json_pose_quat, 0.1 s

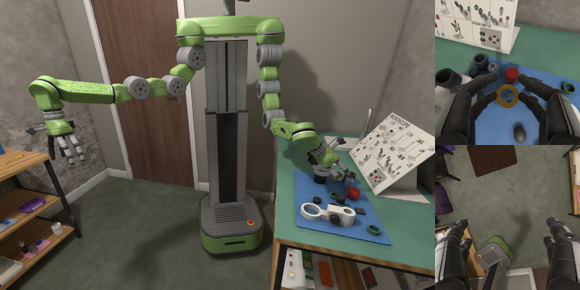R 432 -698 996, 15 2 -99, -58 -81 -11, 126, tips 18 -74 147, 18 74 147, -18 74 147, -18 -74 147. L 532 371 891, 4 71 -70, 99 -9 -4, 31, tips 18 24 146, 18 -24 147, -18 -26 147, -18 27 147. Base. Camera 1175 -187 1348, -90 9 -42, 11 99 -3
{"right": {"position": [0.432, -0.698, 0.996], "rotation": [0.034, -0.949, 0.307, -0.066], "gripper": 0.126, "thumb": [0.018, -0.074, 0.147], "index": [0.018, 0.074, 0.147], "middle": [-0.018, 0.074, 0.147], "ring": [-0.018, -0.074, 0.147]}, "left": {"position": [0.532, 0.371, 0.891], "rotation": [0.276, -0.687, -0.615, -0.273], "gripper": 0.031, "thumb": [0.018, 0.024, 0.146], "index": [0.018, -0.024, 0.147], "middle": [-0.018, -0.026, 0.147], "ring": [-0.018, 0.027, 0.147]}, "base": [0.000, 0.000, 0.000]}

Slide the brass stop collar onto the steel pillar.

{"right": {"position": [0.432, -0.698, 0.997]}, "left": {"position": [0.508, 0.417, 0.929], "rotation": [0.314, -0.674, -0.615, -0.262], "thumb": [0.018, 0.024, 0.147], "middle": [-0.018, -0.015, 0.144], "ring": [-0.018, 0.016, 0.144]}}
